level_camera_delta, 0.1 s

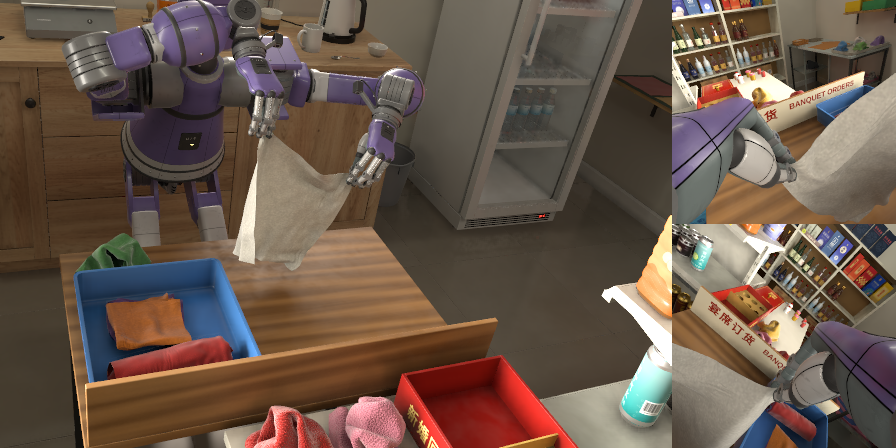R -50 566 1239, 3 98 -19, 50 -18 -84, 0, tips 14 44 125, 22 51 126, 3 49 125, -13 47 122. L 142 674 1300, -42 89 -20, -19 13 97, 0, tips 15 -40 125, 20 -52 126, 4 -47 125, -13 -47 122. Base. Camera 927, 8 52 85, 99 -16 0

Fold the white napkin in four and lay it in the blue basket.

R498512507506504499500t502518493i498487495m501496498r500500500 L508487515507493490500t502479491i500514494m500505497r500500500 B500500500
